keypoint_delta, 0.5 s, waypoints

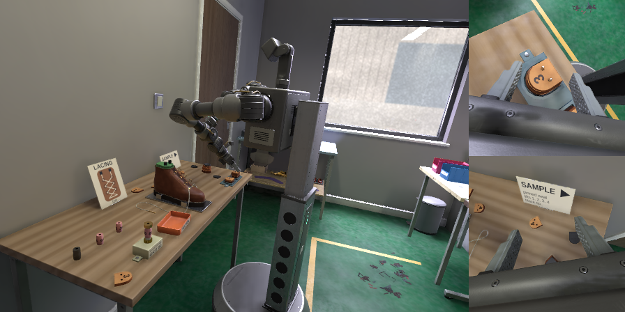R -193 288 1586, -66 74 -11, -16 0 99, 76. L 48 476 1493, 61 72 31, 46 0 -89, 69. Base. Camera 544, 2 26 97, 100 -9 0

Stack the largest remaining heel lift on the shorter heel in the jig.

R500500499 L386462442452523584385523507 B500500500
